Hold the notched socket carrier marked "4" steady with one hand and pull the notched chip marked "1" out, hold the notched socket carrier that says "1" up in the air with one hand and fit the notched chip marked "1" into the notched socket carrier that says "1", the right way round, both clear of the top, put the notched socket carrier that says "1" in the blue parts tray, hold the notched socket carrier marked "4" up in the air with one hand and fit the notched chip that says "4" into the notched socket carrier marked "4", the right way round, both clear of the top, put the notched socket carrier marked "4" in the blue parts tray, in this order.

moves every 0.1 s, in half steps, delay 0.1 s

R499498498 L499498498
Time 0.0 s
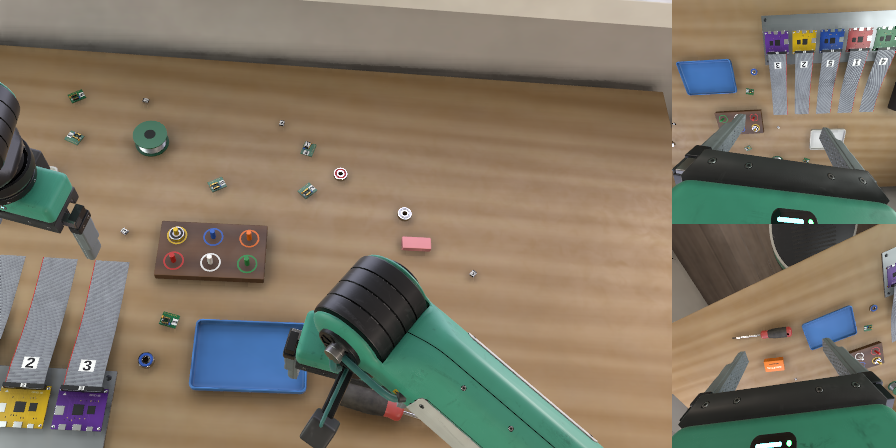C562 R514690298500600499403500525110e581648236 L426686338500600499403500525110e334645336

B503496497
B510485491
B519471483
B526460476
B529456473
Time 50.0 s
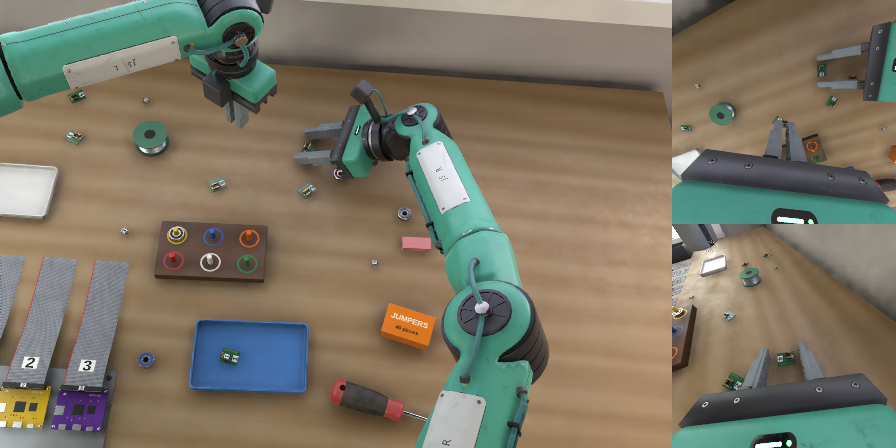C562 R500742410419554523528500596042e552681309 L475712401500600500583500444007e392658358

R499498498502500501460
R499498498500500500460
R499498498501500498462
hold
R501494496 L501498496
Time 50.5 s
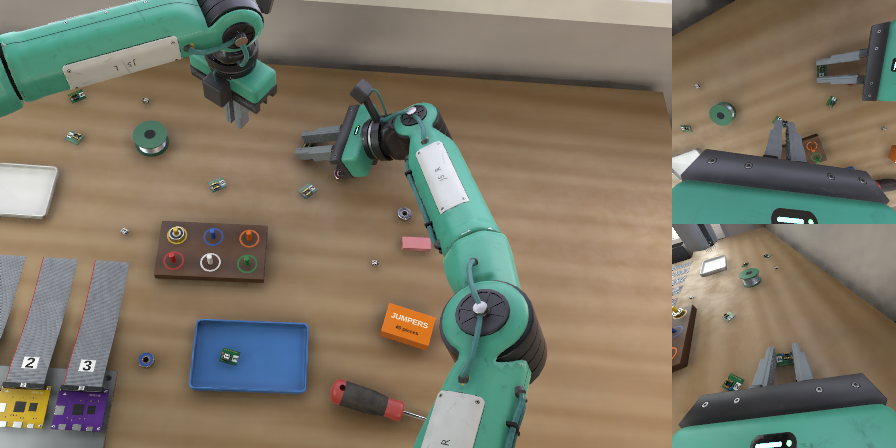C562 R500742410420555524528500596024e552681309 L475712401500600500583500444007e392658358

R500478492 L507500492
R498458485 L516504488
R494440465500506500500 L525508480
R489432445500512500500 L532512476
R487430430499520502500 L535512475
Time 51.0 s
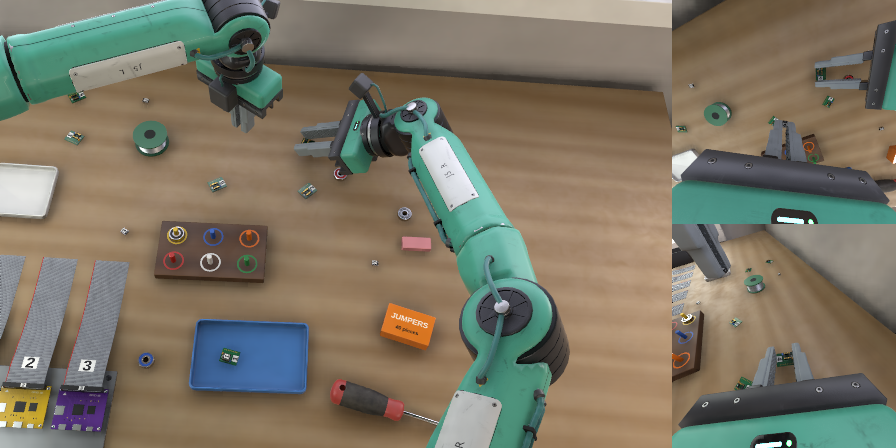C562 R499733406421555526531500595024e563668304 L479714398500600500583500444007e395659359

R485440423499532502500e571408442 L535512475
R485456423500538500500 L530512477
R487474438500530500500 L520510483
R490488462500518500500 L511506491
R496494484
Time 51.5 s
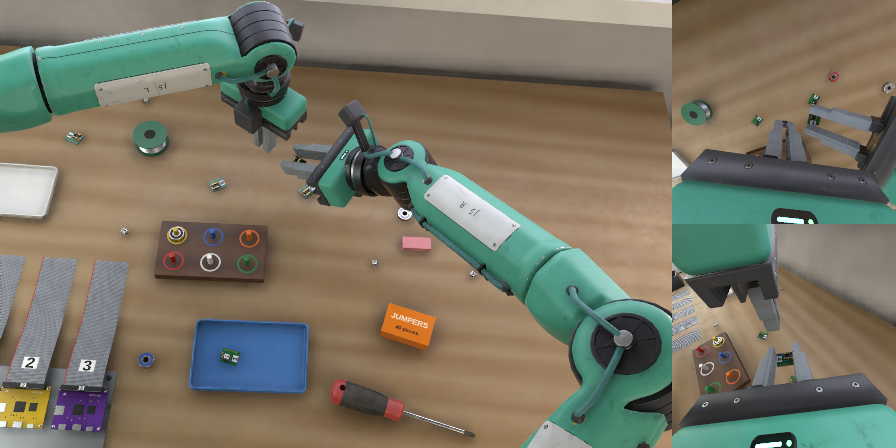C562 R495722389430554546555499584024e576649291 L486717393500600500583501444007e400660359

R499496496 L501500498
hold
hold
hold
hold
L501498498
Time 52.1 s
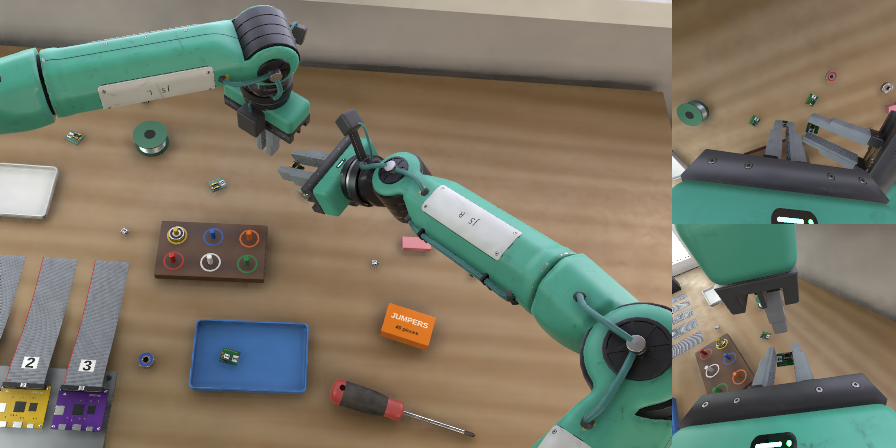C562 R495721388431554548556499583024e576649290 L487717393500600500583500444007e400660359

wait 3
L504500495
L512502489
L519502485
L522500483
L522498481
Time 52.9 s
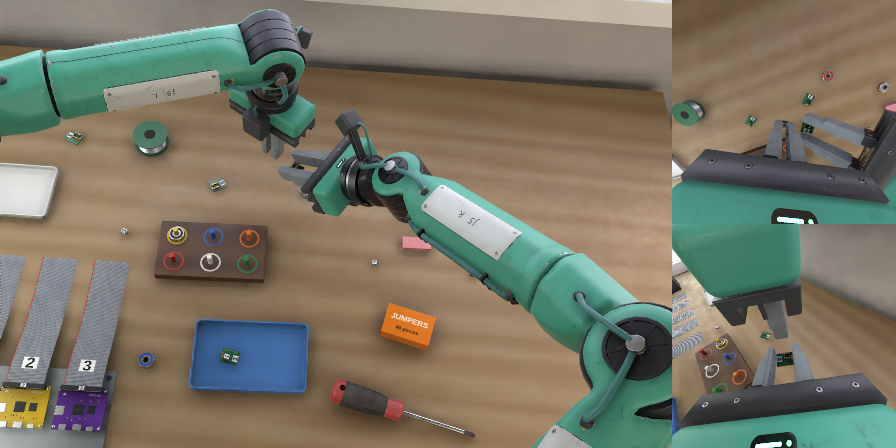C562 R495721388431554548556499583024e576649291 L490718391500600500583500444007e402660359

L522498481498500499500
L522498481
L519500485499500502500
L514500487
L509498492500500500500
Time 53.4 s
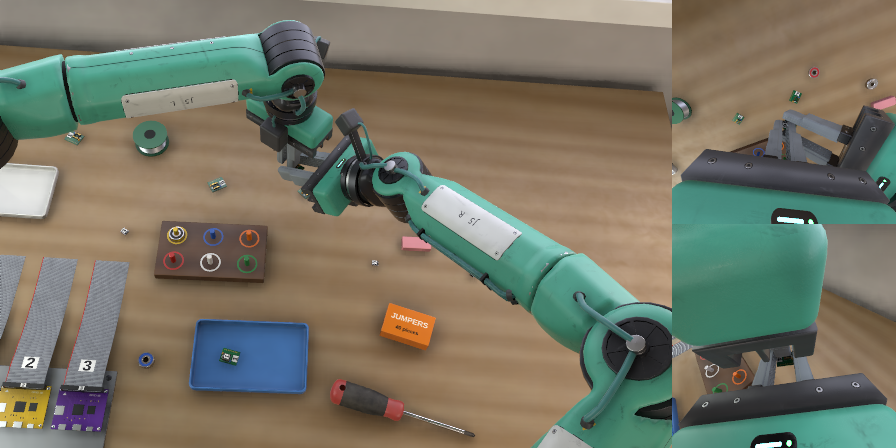C562 R495721388431554548556499583024e576649291 L496718387499600499583501444007e407660358

L504500495
L499502496
L499504498
L498504499
L498504499
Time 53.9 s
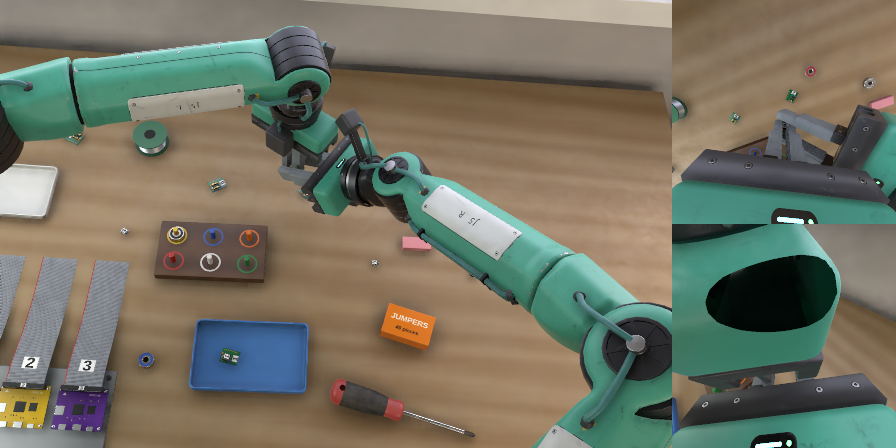C562 R495721388431554548556499583024e576649291 L496719387499600499583500444007e407661359

L499504498
R499498498
L499502498
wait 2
L498496499
L498492499
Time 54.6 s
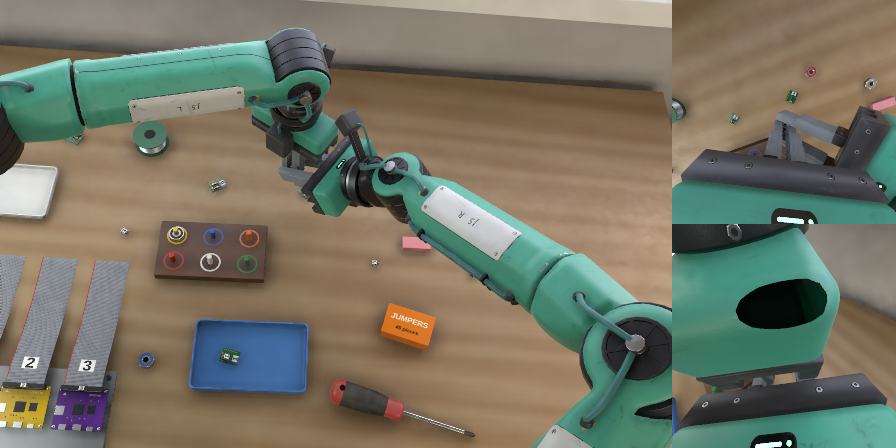C562 R495721388431554547556499583024e576649291 L496719387499600499583500444007e407661359

L499492498
L501496496
L501500496
L499502498
L499504498
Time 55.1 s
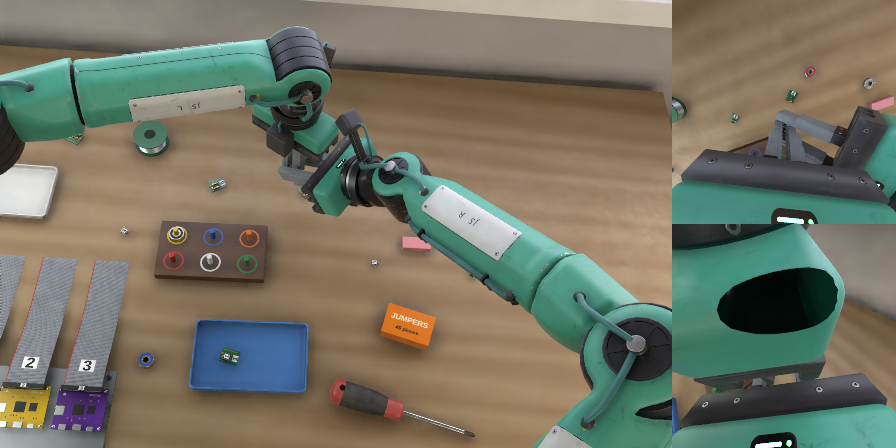C562 R495721388431554548556499583024e576649290 L496719386499600499583500444007e407661359

L499504498
L499504498
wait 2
L498496499
L498492499
L499492498
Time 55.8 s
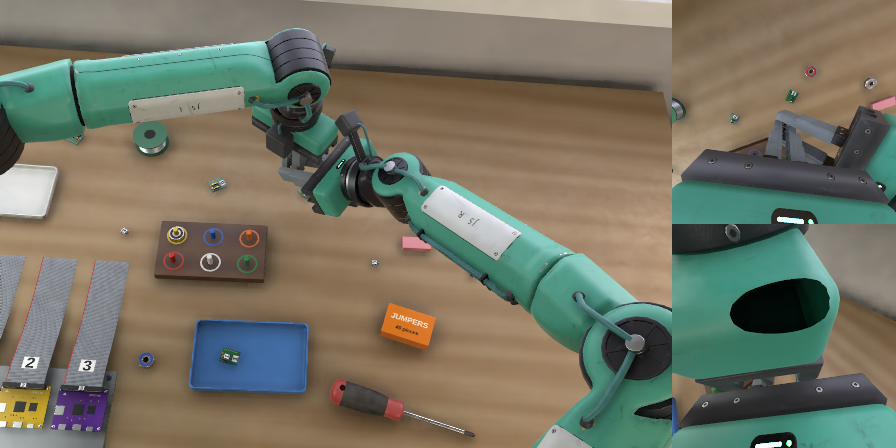C562 R495721388431554548556499583024e576649291 L496719387499600499583500444007e407661359

L499496496
L499500496
L499502498
L499504498
L499504498
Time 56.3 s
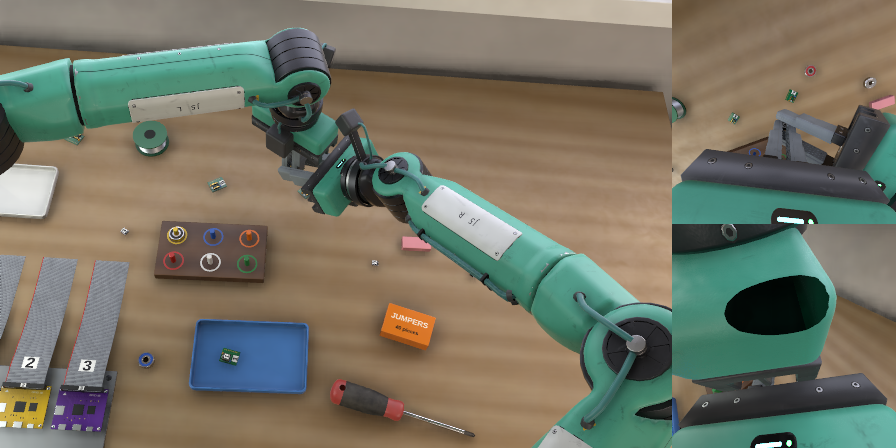C562 R495721388431554547556499583024e576649291 L496719386499600499583500444007e407661359

L499504498
hold
hold
L498496499
L498492499
L501492498
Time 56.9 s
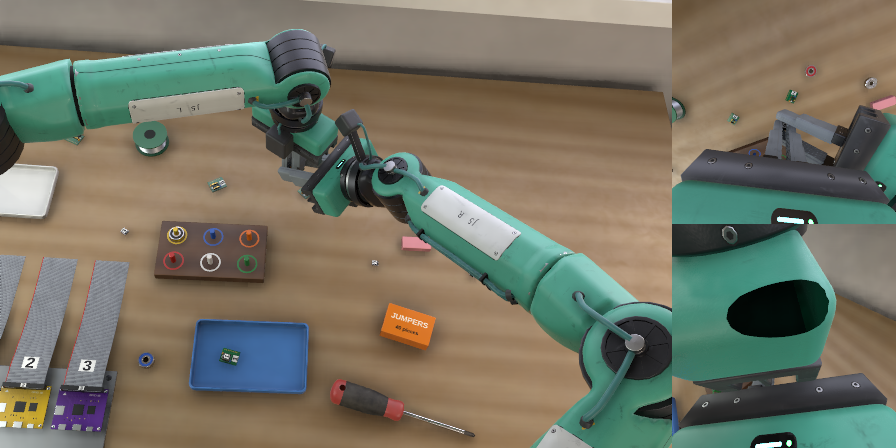C562 R495721388431554548556499583024e576649291 L496719386499600499583500444007e407661359

hold
L501500498
L499504498
L499506498
L499504498
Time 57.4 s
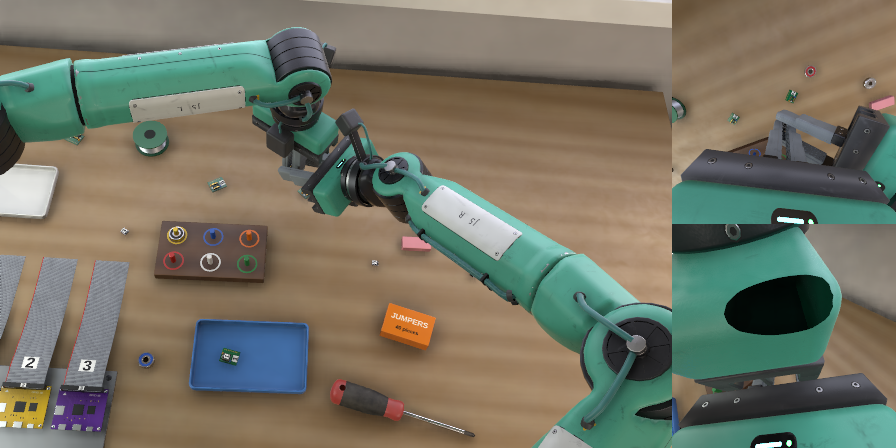C562 R495721388431554547556499583024e576649291 L496719386499600499583500444007e407661359

hold
L499502498
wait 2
L498496499
L498492499
L499492498
L499496496
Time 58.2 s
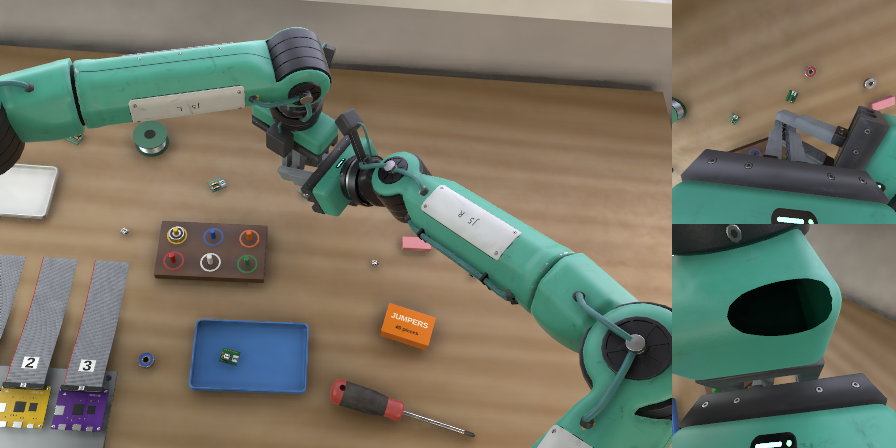C562 R495721388431554548556499583024e576649290 L496719386499600499583500444007e407661359

L499500496
L499504496
L499504498
L499504498
hold
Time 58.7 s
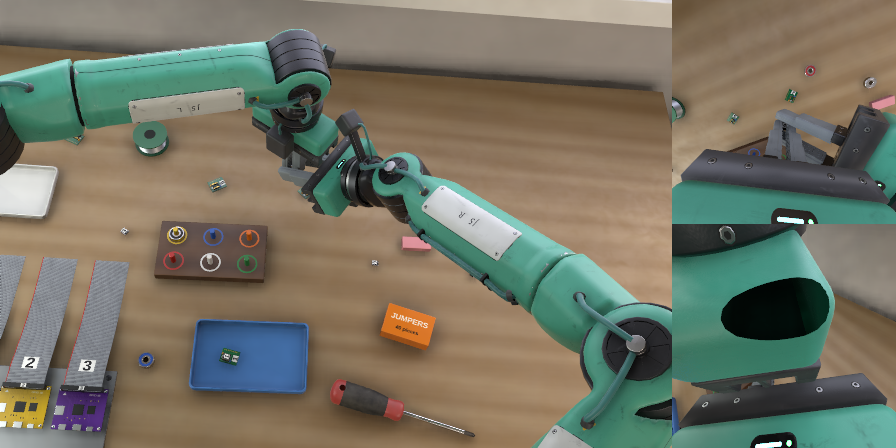C562 R495722388431554547556499583024e576649291 L496720386499600499583500444007e407661359

hold
L499502498
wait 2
L498496499
L498492499
hold
L499496498
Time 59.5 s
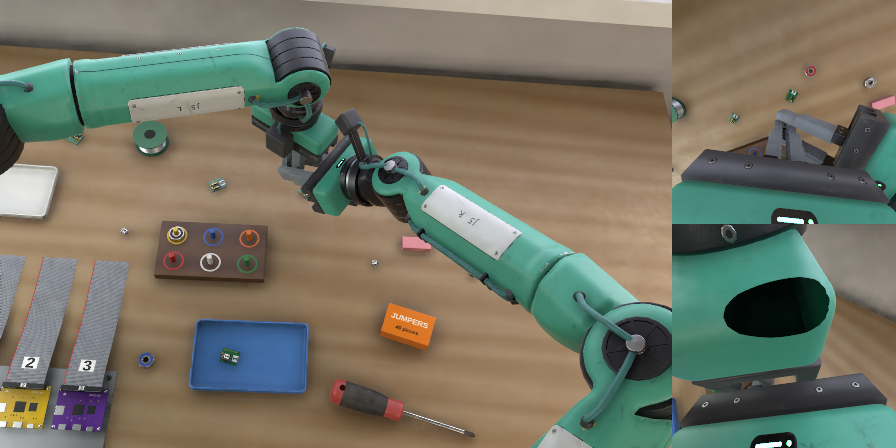C562 R495721388431554548556499583024e576649290 L496719386499600499583500444007e407661359

L499500498
L499502498
L499504498
L499504498
L499504498
hold
